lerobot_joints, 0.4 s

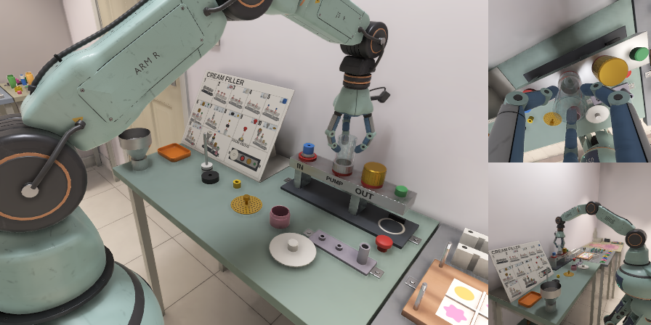R joints 31 45 62 4 67 134, 538 -329 183, 0 0 -100, -97 -23 0, 40, tips 0 -27 145, 26 12 146, -22 17 146. Torso joints 285. Base. Camera -219 -378 519, 81 35 -48, 40 -92 0
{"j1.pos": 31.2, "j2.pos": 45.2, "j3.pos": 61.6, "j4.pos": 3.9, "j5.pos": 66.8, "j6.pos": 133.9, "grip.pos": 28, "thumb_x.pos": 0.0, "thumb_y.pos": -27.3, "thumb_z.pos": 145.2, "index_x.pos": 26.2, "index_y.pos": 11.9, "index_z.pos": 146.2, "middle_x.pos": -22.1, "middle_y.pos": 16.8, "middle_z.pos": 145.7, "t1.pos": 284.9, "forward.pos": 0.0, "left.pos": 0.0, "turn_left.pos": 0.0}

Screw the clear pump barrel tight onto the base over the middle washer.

{"j1.pos": 31.2, "j2.pos": 45.0, "j3.pos": 61.8, "j4.pos": 3.9, "j5.pos": 66.6, "j6.pos": 132.1, "grip.pos": 26, "thumb_x.pos": 0.0, "thumb_y.pos": -28.0, "thumb_z.pos": 145.3, "index_x.pos": 26.7, "index_y.pos": 12.8, "index_z.pos": 146.2, "middle_x.pos": -23.4, "middle_y.pos": 16.3, "middle_z.pos": 145.8, "t1.pos": 284.9, "forward.pos": -0.1, "left.pos": 0.0, "turn_left.pos": 0.0}
